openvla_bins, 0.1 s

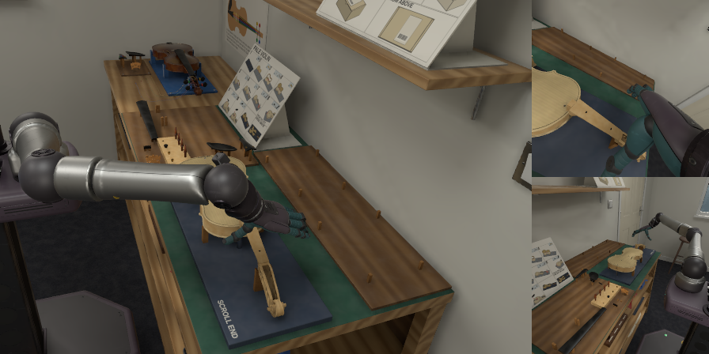R -7 129 1000, -18 69 70, 91 -16 38, 96, tips 15 -36 106, 21 130 107, 4 130 108, -12 131 104, -31 125 83. Base. Camera 775, 8 -85 -52

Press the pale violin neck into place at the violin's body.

126 124 133 127 117 119 255 128 128 128 128 128 128 128 128 128 128 128 128 128 128 128 128 128 128
